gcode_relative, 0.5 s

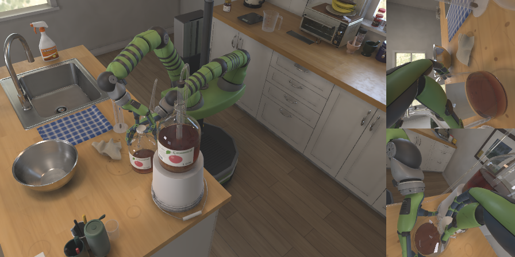R 359 -679 242, 0 0 -100, 77 63 0, 38, tips 14 14 147, 23 67 144, 6 67 143. L 353 -663 122, 55 -54 -64, 71 71 1, 118, tips 16 32 138, 23 -113 143, 6 -114 143. Camera 1195 -1095 1125, -55 47 -69, 61 79 5

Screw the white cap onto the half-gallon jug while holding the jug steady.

T1 G91 G1 X-0.8 Y2.0 Z-0.3 A-0.1 B0.0 C-47.0 S22.2
T1 M100 (thumb) 1.0 2.3 -0.1
T1 M100 (index) -0.2 -1.8 0.0
T1 M100 (middle) 0.0 -2.8 0.0
T2 G91 G1 X0.3 Y0.4 Z0.1 A0.0 B0.0 C0.0 S115.8
